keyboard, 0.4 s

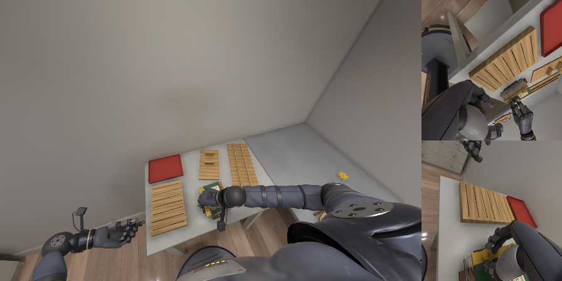R -15 696 214, 0 100 -1, -93 0 36, 16, tips 13 31 124, 23 63 125, 6 62 124, -10 43 56, -22 42 51. L -284 619 137, 93 -17 31, -16 -99 -6, 19, tips 15 -23 124, 15 -71 125, 7 -43 74, -10 -40 66, -21 -39 59. Base. Camera 771, 0 74 68, 100 0 0

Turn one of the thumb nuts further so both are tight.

R> e32 x15 thumb 1 1 -1 L> x1
